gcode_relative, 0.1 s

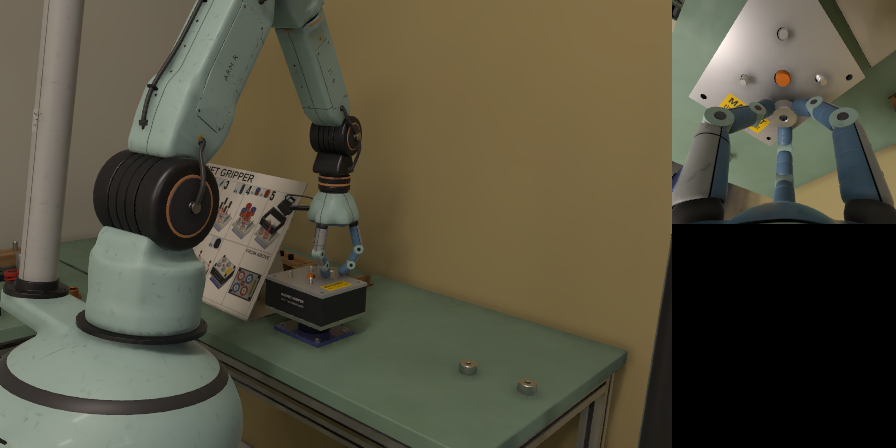R 390 76 125, 1 0 -100, 97 26 1, 23, tips 0 -20 146, 17 9 146, -17 11 146. Base. Camera -478 -728 472, 72 66 -22, 68 -73 5

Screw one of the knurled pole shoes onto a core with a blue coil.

G91 G1 X0.0 Y0.0 Z0.0 A0.2 B0.0 C-12.1 S8.7
